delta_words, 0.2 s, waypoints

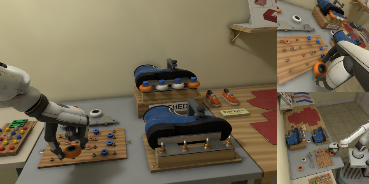R -234 435 610, -1 100 -1, 74 2 67, 31, tips 21 32 176, 21 104 178, 9 64 89, -14 61 79, -31 59 72. Base. Camera 516, -2 38 93, 100 5 0

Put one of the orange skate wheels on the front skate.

R right 39 up 23 away 28 tipaway 1 tipright 1 close 15t503529492i504470492m500500500r500500500l501499501 B500501500
